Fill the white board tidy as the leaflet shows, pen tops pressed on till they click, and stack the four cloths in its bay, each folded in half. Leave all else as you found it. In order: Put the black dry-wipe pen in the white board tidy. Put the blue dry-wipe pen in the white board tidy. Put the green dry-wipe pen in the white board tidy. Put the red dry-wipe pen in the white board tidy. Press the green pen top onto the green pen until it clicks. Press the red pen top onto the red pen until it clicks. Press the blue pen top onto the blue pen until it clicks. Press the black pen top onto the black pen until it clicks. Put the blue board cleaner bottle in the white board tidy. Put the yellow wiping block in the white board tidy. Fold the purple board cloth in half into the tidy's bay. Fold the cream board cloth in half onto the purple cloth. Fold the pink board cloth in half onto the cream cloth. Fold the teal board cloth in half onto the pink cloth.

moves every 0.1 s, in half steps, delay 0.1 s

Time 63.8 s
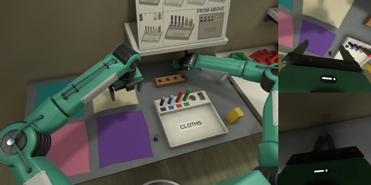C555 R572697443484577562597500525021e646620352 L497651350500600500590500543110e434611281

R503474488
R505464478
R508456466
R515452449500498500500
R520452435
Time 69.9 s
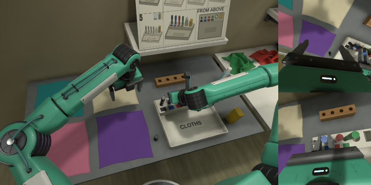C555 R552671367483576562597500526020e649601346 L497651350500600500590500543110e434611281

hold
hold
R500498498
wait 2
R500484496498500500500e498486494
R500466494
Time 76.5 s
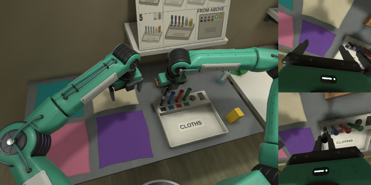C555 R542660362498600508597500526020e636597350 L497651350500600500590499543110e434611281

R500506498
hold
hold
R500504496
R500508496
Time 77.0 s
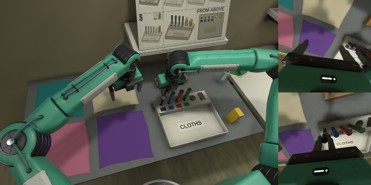C555 R542662362498600509597500526020e636597350 L497651350500600501590499543110e434611281

R500514496
R500518498
R500518498
R498518498
R498518496
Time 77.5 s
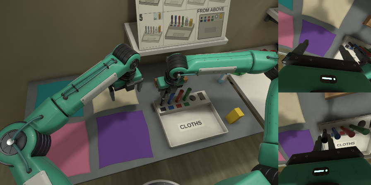C555 R542667362498600509597500526020e635599350 L497651350500600501590499543110e434611281

R500516496
R500512498
R500508498
R500508498
R500512498
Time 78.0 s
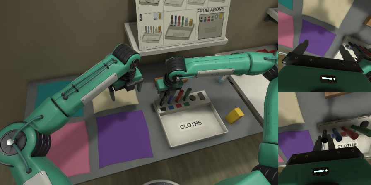C555 R542670362498600509597500526020e635601351 L497651350500600501590499543110e434611281

R500516500
R500518500
hold
hold
R500510498
R500502498
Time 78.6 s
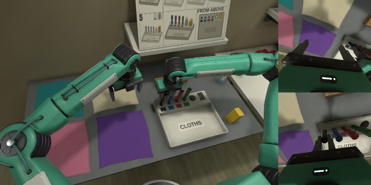C555 R542671362498600509597500526020e635601351 L497651350500600501590499543110e434611282

R500494498
R500486498
R500486498e500492498
Re498492498
hold
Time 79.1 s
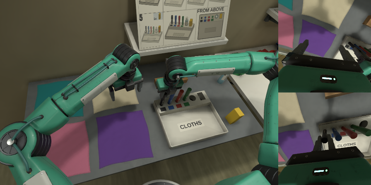C555 R542669362498600508597500526020e635600351 L497651350500600501590499543110e434611281

hold
R500504498
R500510498
R500508500
hold
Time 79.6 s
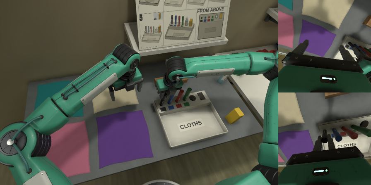C555 R542671362498600508597500526020e635600351 L497651350500600501590499543110e434611281

hold
R498498498502500500513
hold
hold
R500498498
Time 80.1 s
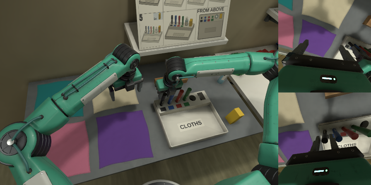C555 R542671362498600508597500526033e635600351 L497651350500600500590499543110e434611281

hold
hold
R500484498
R500466498
R502450498500500502500
R510444499500500502503
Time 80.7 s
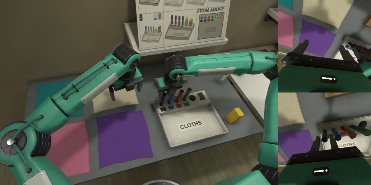C555 R542666362498600509597500526033e636598350 L497651350500600500590499543110e434611281

R538456508500500500500
R563474518e555500481
R582488527e572508476
R592496530500500500504
R596498530
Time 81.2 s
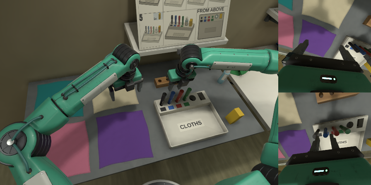C555 R558658367497600508597501526040e653600344 L497651350500600501590499543110e434611281

R596498528
R596498528e572528464
R596498530500500498504e566526462
R594498530e562530462
R596498530500500498503e558534462
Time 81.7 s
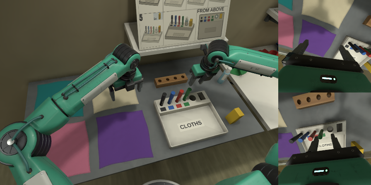C555 R582658375497600508596501526044e671607335 L497651350500600501590499543110e434611281

R596498530e550530463
R596498530500500498503e546530463
R592498532e540526464
R590498534502502500500
R580500535
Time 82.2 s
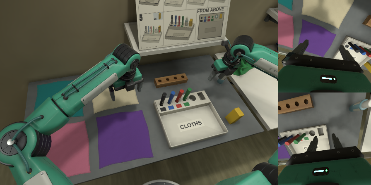C555 R612658385497600508596501526050e687617322 L497651350500600501590500543110e434611281

R568502536
R558504540
R555506543
R553508547
R551508551
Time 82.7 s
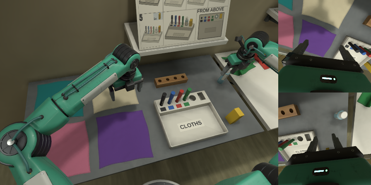C555 R630660396497600508597501526050e689621320 L497651350500600501590499543110e434611281

R547510553
R545508551e485490517
R536506538e487488513
R522502525
R511500511
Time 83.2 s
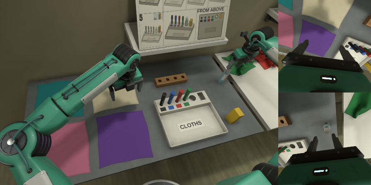C555 R642663409497600508597501526050e687619322 L497651350500600501590500543110e434611281

hold
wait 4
R498496498
hold
R498496496
hold
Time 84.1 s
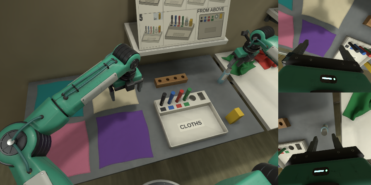C555 R643663410497600508597501526050e687619323 L497651350500600500590500543110e434611281

hold
R496520504500498498500
R495542510500498498492
R496550508
R498546504
R500528500
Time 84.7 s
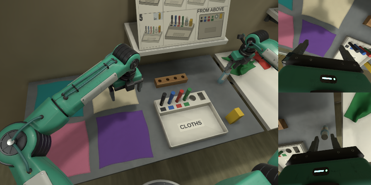C555 R643672412498600508596500526042e686621324 L497651350500600500590500543110e434611281

hold
hold
hold
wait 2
R498496498502500500460
R498496496502500500460
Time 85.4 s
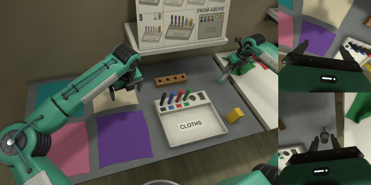C555 R643675413498600508596500527042e686621324 L497651350500600500590500543110e434611281

R500496496500500500460
R500498498
hold
hold
hold
hold
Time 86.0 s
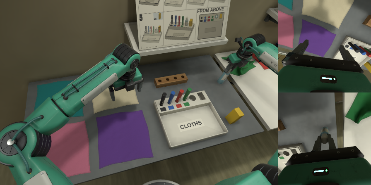C555 R643674413498600508596500527023e686621324 L497651350500600501590500543110e434611281

R498484496
R498468494
R498450492500502498500
R497442486
R488446467
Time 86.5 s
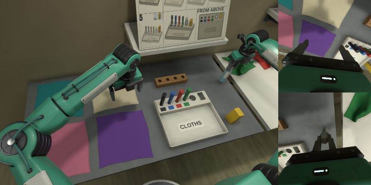C555 R643667412498600508597499526023e686620324 L497651350500600500590500543110e434611281

R479458447
R468468434e520500475
R458476427
R448482435
R437490442
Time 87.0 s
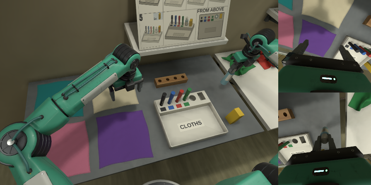C555 R635658396499600509597499526023e690620318 L497651350500600501590500543110e434611281

R427494451
R422496457
R422498457
R424498459500500502500e477476523
R426498461e472470524
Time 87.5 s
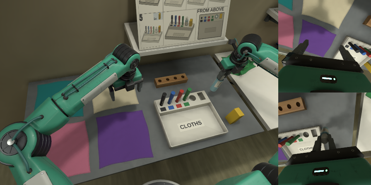C555 R614657384499600509597499526023e688618321 L497651350500600500590500543110e434611281

R428496462
R432498468
R438500472
R439498476
R443500476
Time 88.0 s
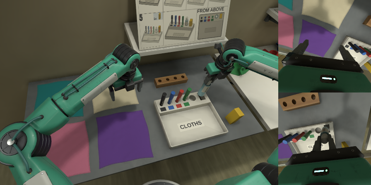C555 R596658376498600509597499525023e680612328 L497651350500600500590500543110e434611281

R457506481
R471514488
R486514493
R496510496
R500504498
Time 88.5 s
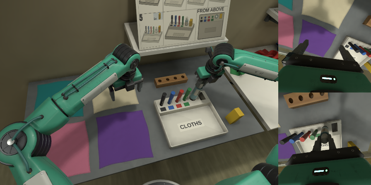C555 R587661373498600509597499526023e674610333 L497651350500600500590500543110e434611281

hold
hold
R500500498
R500502498
R500506496
R500510496e496496502
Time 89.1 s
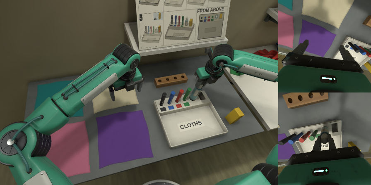C555 R587662374498600509597500526023e674610333 L497651350500600501590500543110e434611281

R500516498
R498520498
R500526496
R500528496
R500524498
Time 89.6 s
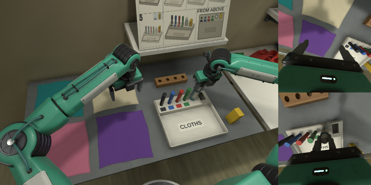C555 R587669374498600509597500526023e675612333 L497651350500600500590500543110e434611281

R498518498
R498510496
R498504496
R500504498
hold
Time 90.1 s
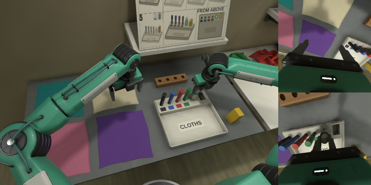C555 R587672373498600509597499526023e675613334 L497651350500600501590499543110e434611281

hold
hold
R498502498500500500515
R498498498
hold
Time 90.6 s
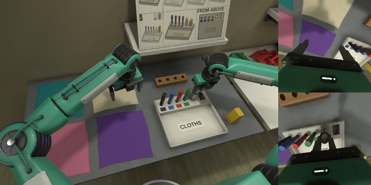C555 R587673374498600509597500526038e675613334 L497651350500600500590500543110e434611281

hold
hold
hold
hold
R500484498
R500466498
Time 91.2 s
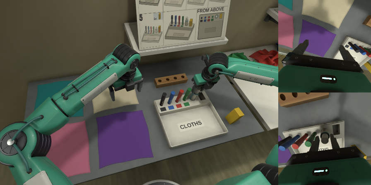C555 R587673374498600509597500526038e675613334 L497651350500600501590500543110e434611281

R500450496
R502444494498500500503e496480498
R521452487
R541464480500500500505
R558482471
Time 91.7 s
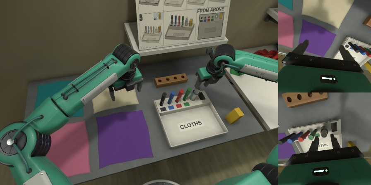C555 R589661372498600508597500526041e676610331 L497651350500600501590499543110e434611281

R568494464500500498503
R572500464
R572500464500500500504
R574500464
R574500464500500498505
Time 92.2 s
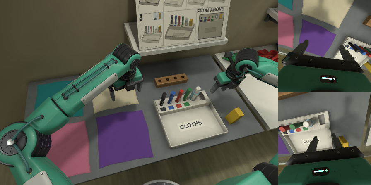C555 R608659364498600508597500526051e691621317 L497651350500600500590499543110e434611281

R572502464
R568506464498500498500
R562516462496498498500
R555526459494496498500e521550447
R547536459492494498500e517548451
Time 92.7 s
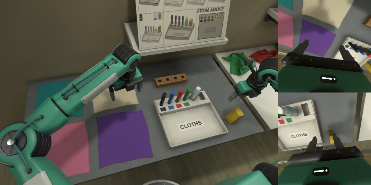C555 R628661354498600507596500526056e702635300 L497651350500600501590499543110e434611281

R538540462490494497500e513538457
R528534470492496496500
R517524477494496498500
R509512487
hold
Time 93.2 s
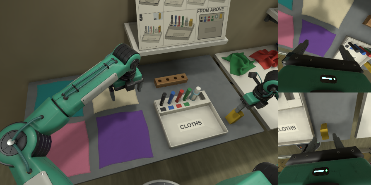C555 R637671345500600500595500531056e705645288 L497651350500600501590499543110e434611281

hold
hold
R496516502
R494536504502500498490
R494544502
R496540500
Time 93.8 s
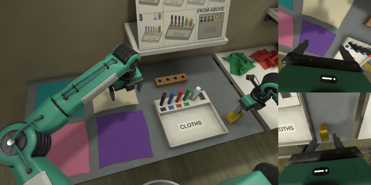C555 R637676346501600500595499531051e705645288 L497651350500600501590500543110e434611281

R500524498
hold
hold
hold
hold
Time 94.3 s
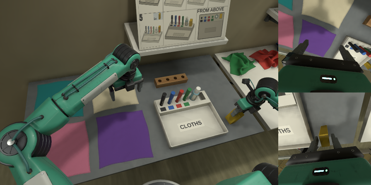C555 R637682346501600500595499531046e706645286 L497651350500600501590500543110e434611281

hold
R498498498500500500460
R498498498500500500460
R500498498500500500466
hold
hold
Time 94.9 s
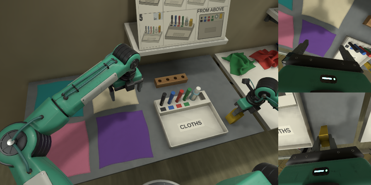C555 R637682346500600500595500531028e706645286 L497651350500600501590500543110e434611281

hold
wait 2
R498482498e500504506
R498466498
R498452498
R496444498500502500500
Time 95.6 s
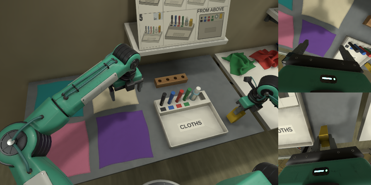C555 R637677346500600500595500531028e705645287 L497651350500600500590500543110e434611281

R484446507
R469454518
R452468531500502500500
R439484540500504502500
R433492542500504500500
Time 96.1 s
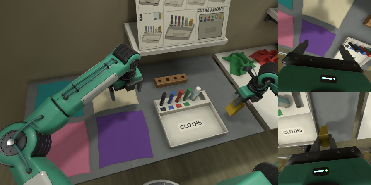C555 R627666353500600500596500529028e701634302 L497651350500600501590500543110e434611281

R433492544500504500500
R433492544
R433492544502502502500
R441494544502504500500e455454555
R449496545e455458549
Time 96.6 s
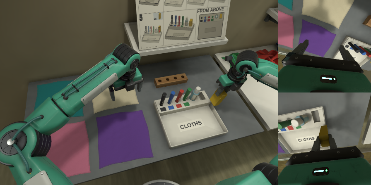C555 R609664366501600500597500526028e689620320 L497651350500600501590500543110e434611281

R457498545e457468543
R465504544e464476536
R476510533e472486526
R487516517e483492515
R496516506e492498507
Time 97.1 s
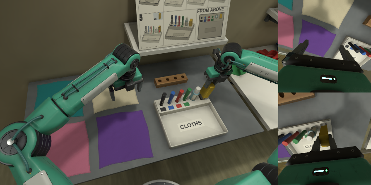C555 R601666377501600500597500526028e681614328 L497651350500600500590500543110e434611281

R498510500
R498504496
hold
hold
hold
R500500496
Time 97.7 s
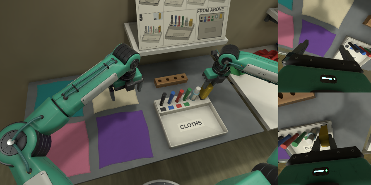C555 R601669377500600500597500526028e680614329 L497651350500600501590500543110e434611281

R500504496
R500506496
R500510498
R500518498
R500522496
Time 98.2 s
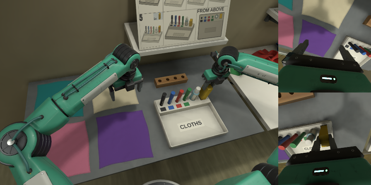C555 R601671377500600500597500526028e680615329 L497651350500600501590500543110e434611281

R498524496
R498526498
R498522498
R500516498
R500510498
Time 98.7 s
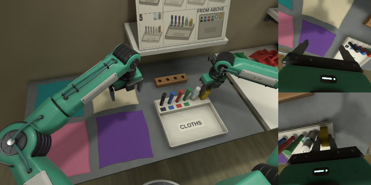C555 R601679377501600500597499526028e680617329 L497651350500600500590500543110e434611281

R500506496
hold
hold
R498500498
hold
R498500498500500500510
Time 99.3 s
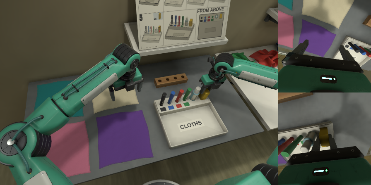C555 R601680377500600500597500526028e681617329 L497651350500600501590500543110e434611281

R500498498500500502509
hold
R498496496500500500500
R498496496
hold
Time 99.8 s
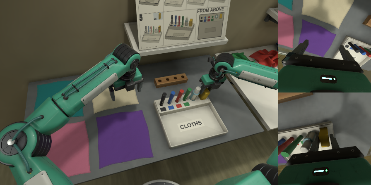C555 R601680377500600500597500526037e681618329 L497651350500600500590500543110e434611281

hold
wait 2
R500486498
R500472498
R500458496
R502448492
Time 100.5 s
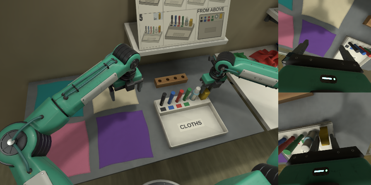C555 R601677377500600500597500526037e681617329 L497651350500600500590500543110e434611281

R505434484e504484492
R507428476e509484489
R507440478e504488492
R505460484e500488496
R502478492e498494500
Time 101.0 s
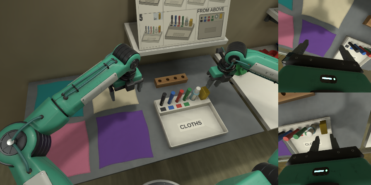C555 R603661373500600500597500526037e683614326 L497651350500600501590499543110e434611281

hold
hold
hold
B500501499
B498509492
